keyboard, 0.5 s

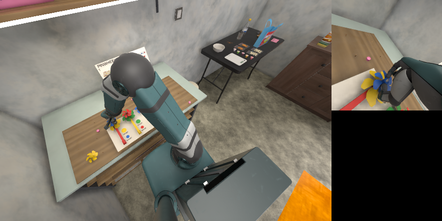R -365 668 350, 0 100 0, -88 0 48, 10, tips 18 29 107, 18 63 108, 7 45 63. Base. Camera 752, 0 84 55, 100 0 0

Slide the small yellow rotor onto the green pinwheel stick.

> a23 r7 s48 q6 thumb 0 1 -1 index -1 1 0 middle -1 -1 11
